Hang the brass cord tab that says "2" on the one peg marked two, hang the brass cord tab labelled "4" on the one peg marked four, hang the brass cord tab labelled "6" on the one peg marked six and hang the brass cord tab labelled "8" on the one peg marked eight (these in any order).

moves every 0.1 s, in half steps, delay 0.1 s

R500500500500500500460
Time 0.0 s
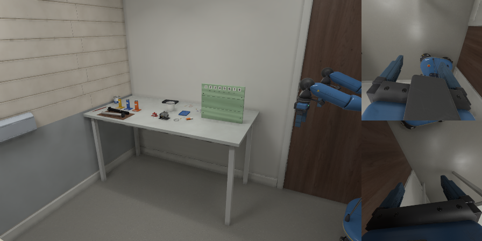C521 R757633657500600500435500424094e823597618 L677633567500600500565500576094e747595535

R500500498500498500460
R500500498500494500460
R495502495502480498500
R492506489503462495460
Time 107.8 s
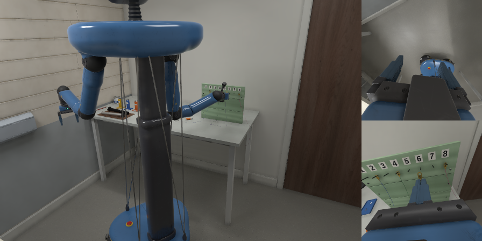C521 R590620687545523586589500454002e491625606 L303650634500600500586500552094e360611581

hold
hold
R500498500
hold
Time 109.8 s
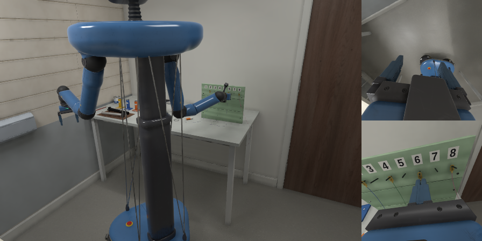C521 R596624698545523586589500454002e499624611 L303650634500600500586500552094e360611581

R508504513
R505504507
R503502504
R500500502
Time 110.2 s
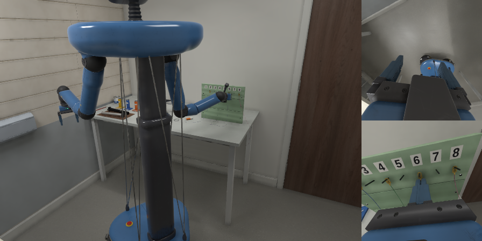C521 R597625701545523586589500454002e501623612 L303650634500600500586500552094e360611581

hold
hold
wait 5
R502500500500500500514
hold
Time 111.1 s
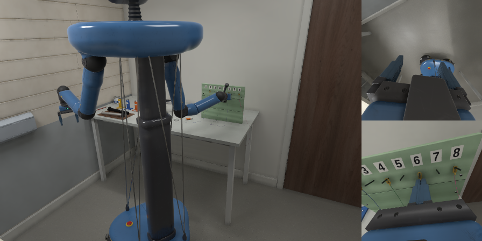C521 R597625701545523586589499454002e501623613 L303650634500600500586500552094e360611581

hold
hold
hold
hold
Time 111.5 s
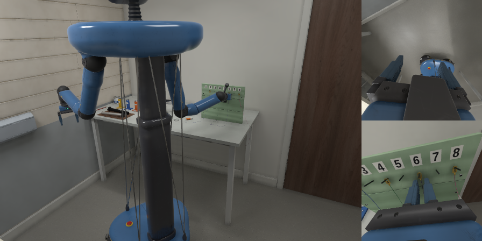C521 R597625701545523586589499454016e501623613 L303650634500600500586500552094e360611581

hold
R497498494
R492498487500500500540
R484498472500500500540
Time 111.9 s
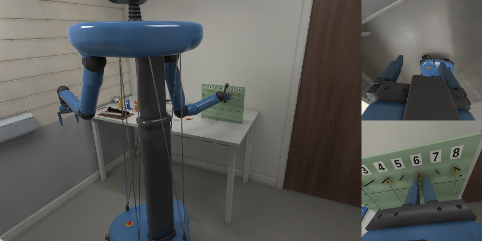C521 R597625701545523586589499454016e501623612 L303650634500600500586500552094e360611581

R477494453500500500540
R468488436500500500540
R463482427500500500540
R461478427500500500540
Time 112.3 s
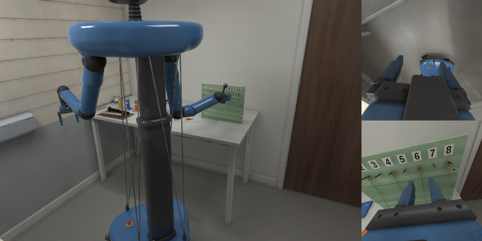C521 R592623691545523586588499453045e494624608 L303650634500600500586500552094e360611581

R464474433500500500538
R474476449
R485484468
R494492485
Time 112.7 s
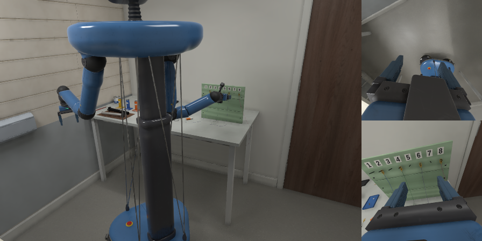C521 R584618676546523586588499453085e483625604 L303650634500600500586500552094e360611581

hold
hold
hold
hold
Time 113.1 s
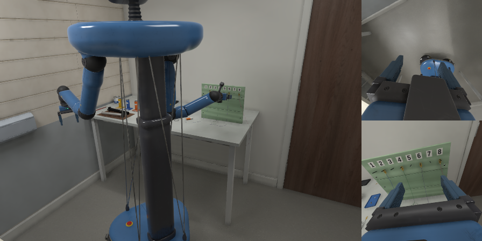C521 R583617675546523586588499453094e482625603 L303650634500600500586500552094e360611581

hold
hold
hold
hold
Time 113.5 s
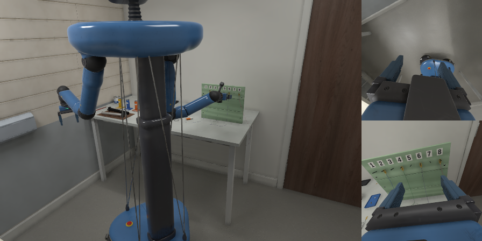C521 R583617675546523586588499453094e482625603 L303650634500600500586500552094e360611581

hold
hold
hold
hold
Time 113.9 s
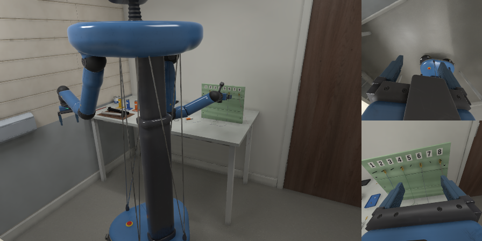C521 R583617675546523586588499453094e482625603 L303650634500600500586500552094e360611581

done
